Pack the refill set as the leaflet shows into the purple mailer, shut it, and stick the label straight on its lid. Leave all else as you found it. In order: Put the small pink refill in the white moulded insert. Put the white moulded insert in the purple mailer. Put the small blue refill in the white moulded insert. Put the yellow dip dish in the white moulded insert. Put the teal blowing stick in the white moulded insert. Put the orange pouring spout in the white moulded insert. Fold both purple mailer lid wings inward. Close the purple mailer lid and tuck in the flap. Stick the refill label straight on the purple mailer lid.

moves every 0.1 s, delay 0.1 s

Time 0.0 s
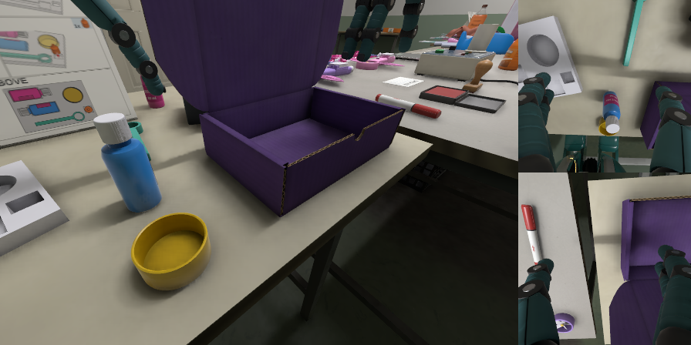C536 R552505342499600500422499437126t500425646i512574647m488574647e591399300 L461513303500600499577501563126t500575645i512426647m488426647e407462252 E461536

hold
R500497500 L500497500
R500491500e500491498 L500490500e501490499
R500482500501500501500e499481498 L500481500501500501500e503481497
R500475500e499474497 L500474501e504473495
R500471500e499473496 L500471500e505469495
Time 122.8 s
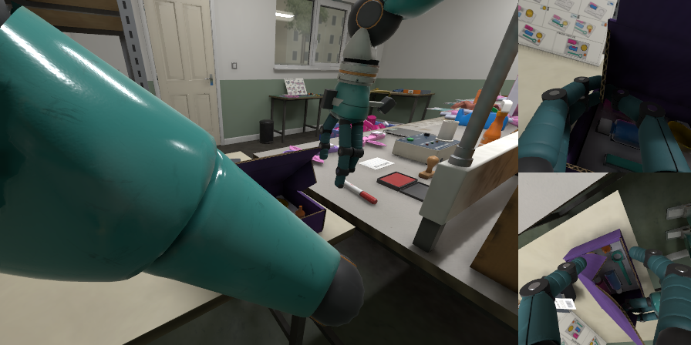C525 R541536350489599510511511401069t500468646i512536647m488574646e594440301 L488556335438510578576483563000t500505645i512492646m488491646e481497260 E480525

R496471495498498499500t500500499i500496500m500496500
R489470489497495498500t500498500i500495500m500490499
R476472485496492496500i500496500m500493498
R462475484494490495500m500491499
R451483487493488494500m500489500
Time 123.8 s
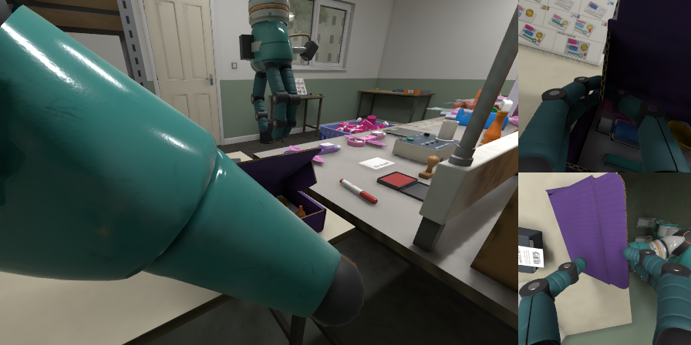C525 R508519342504600492541491409052t500468645i512531647m488546647e567438305 L488556335438510577576483563000t500505645i512492646m488491646e481497260 E480525

R486508502m500488500
R496503501t500506499i500496499m500497500
Rt500516496i500488497m500491498
Rt500501500i500499500m500499500
Rt500495501i500503501m500496500
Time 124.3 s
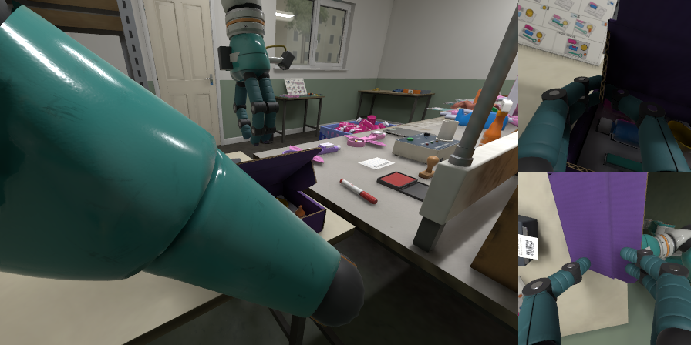C525 R502521343505599489545488411040t500474644i512527646m488534647e557444306 L488556335438510578576483563000t500505645i512492646m488491646e481497260 E480525

R500500500
R501504499500499500500t500494501i500505501m500499500e498497499
R502510496501498500500e502498500
R503514494502497501500t500498500e507499501
R505515492503498502500e511498501
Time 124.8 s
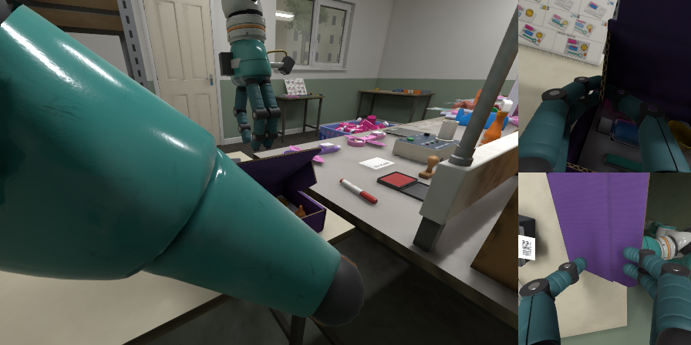C525 R503524341505599491546489412045t500468645i512531647m488531646e557443306 L488556335438510578576483563000t500506645i512492646m488491646e481496260 E480525

R505513492505499502500e513495499
R505511491506499503500
R506512490507499503500
R506514491507500504500i500501500
R504516493508500504500m500501501
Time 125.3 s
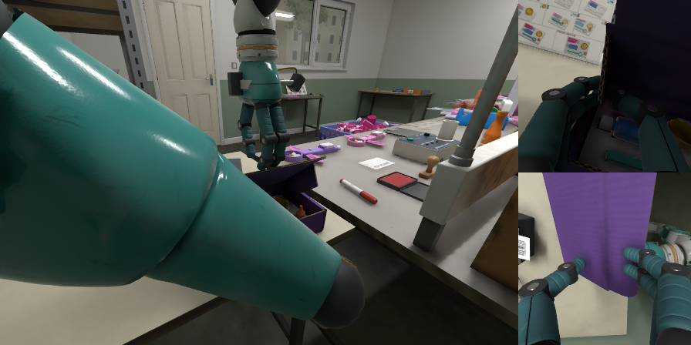C525 R505531337500600501549501413046t500467645i512530646m488530646e564440306 L488557335438510578576483563000t500505645i512492646m488491646e481497260 E480525

R503517495509500505500i500502500m500502501
R502515496508500505500 Lm500525486
Ri500503501m500504502
Ri500504501m500505502 L499497500500499500500
Rm500506502
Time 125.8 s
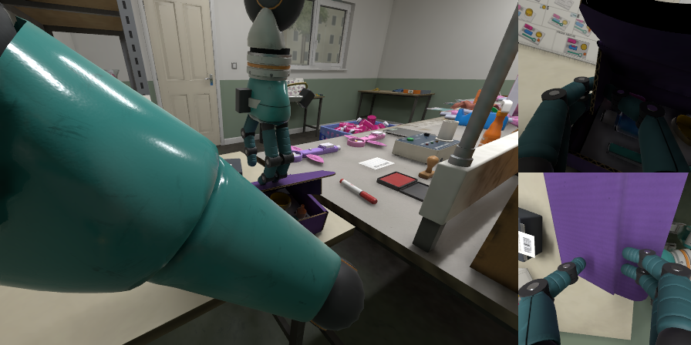C525 R506535335493599512548514414044t500467645i512530646m488529646e569438305 L488557335438509578576483563000t500505645i512493645m488491647e481498260 E480525

Ri500504501 L499498501
Rm500506502
Ri500504502m500506502
R502503501m500507502 L499499501499501500500
R502497502500501499500i500504502 L498500501499503501500
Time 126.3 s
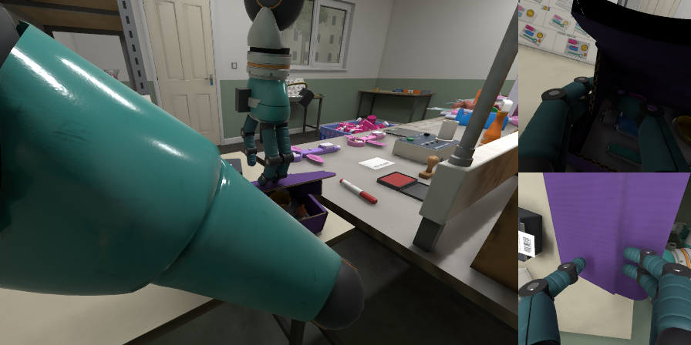C525 R506535335493599512548514413046t500467645i512531646m488530646e569438305 L488557335437509577576483563000t500505645i512493645m488491647e482498259 E480525

R501492502500502499500m500507502 L497501501500505502500
R501490502500502499500 L497503502500506502500
R500490502499501499500i500503500m500506501 L498504502499506502500
R500491502499501499500i500500499 L498504501499507502500
R499494503499502499500i500498499m500504500 L498504501500507502500
